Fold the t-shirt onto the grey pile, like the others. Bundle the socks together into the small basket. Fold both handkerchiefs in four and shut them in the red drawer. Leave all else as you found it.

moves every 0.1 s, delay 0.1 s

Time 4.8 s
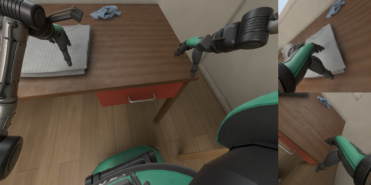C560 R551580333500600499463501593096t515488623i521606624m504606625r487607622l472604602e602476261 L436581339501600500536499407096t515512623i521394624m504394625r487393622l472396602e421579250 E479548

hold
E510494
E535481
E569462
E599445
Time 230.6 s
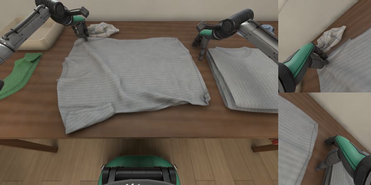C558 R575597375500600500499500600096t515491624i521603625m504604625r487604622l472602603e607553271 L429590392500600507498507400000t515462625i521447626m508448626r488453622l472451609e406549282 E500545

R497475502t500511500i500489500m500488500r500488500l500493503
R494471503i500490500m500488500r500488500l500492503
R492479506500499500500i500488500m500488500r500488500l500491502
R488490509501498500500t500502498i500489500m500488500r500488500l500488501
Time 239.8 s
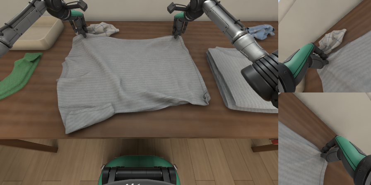C558 R548588398500600505488495599000t515537625i521551626m506552626r487547622l472549609e577548292 L430584391500600507498507400000t515462625i521447626m508448626r488453622l472451609e405547282 E500545

R507486489500501500500 L502485493500499500500
R507487486501502500500 L502485488
R507488484501502500500 L502486484500499500500
R507489482501502500500 L502487481499499500500
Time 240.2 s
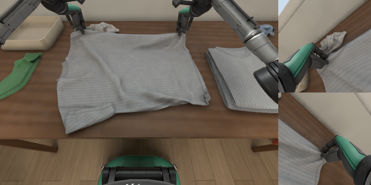C558 R551582394500600505490495599000t515537625i521551626m506552626r487547622l472549609e584548289 L431577388500600508499508400000t515462625i521447626m508448626r488453622l472451609e403546281 E500545

R507492481500502500500 L501487480499498500500
R506494483500502500500 L501489482
R504496487 L501493486
R502498493 L501497493
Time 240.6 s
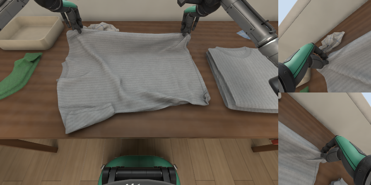C558 R554578386500600507493493600000t515537625i521551626m506552626r487547622l472549609e592550284 L431572380500600507501507400000t515462625i521447626m508448626r488453622l472451609e397545277 E500545

L500499498
hold
hold
hold
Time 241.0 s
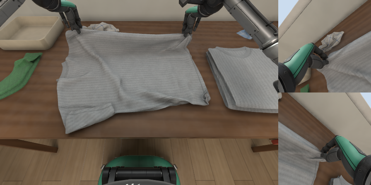C558 R554578384500600507493493600000t515537625i521551626m506552626r487547622l472549609e594550283 L432571378500600507501507400000t515462625i521447626m508448626r488453622l472451609e396545275 E500545

hold
hold
R501500496502500500500 L500500495503500500500
R502501492505500501500 L501501489506500500500
R504502487509501501500e521506482 L502501482508500500500
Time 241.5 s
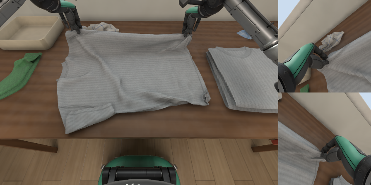C558 R554578383500600509493491599000t515537625i521551626m506552626r487547622l472549609e595551282 L432571377500600510501510400000t515462625i521447626m508448626r488453622l472451609e395545274 E500545

R504502483511501501500 L502503478510500500500e478502474
R504504482512500501500 L502505477512500500500
R503505483512500501500 L502507478511500500500
R503506485511500500500 L502507480511500500500
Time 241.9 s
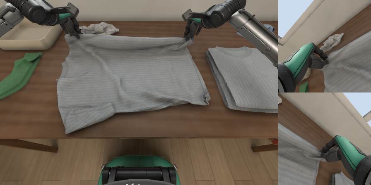C558 R556579377498597525494475597000t515537625i521551626m506552626r487547622l472549609e604554273 L433573369499597525501525403000t515461625i521447626m508448626r488453622l472451609e387547264 E500545

R503507485510500500500 L502508481510500500500
R502508486509500501500 L502510482509500500500
R502509487507500501500 L502512484507500500500
R502510487507500500500 L501515485507500500500
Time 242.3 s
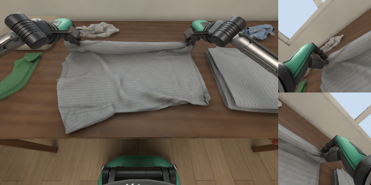C558 R557582372497592539495461592000t515537625i521551626m506551626r487547622l472549609e611557264 L434576361499592539501539408000t515461625i521447626m508447626r488453622l472451609e381547254 E500545

R502511488507500500500 L501517485507500500500
R501512488507500501500 L501518485507500500500
R501512489507500501500 L501518487507500500500
R500511491506500500500 L501516490505500500500
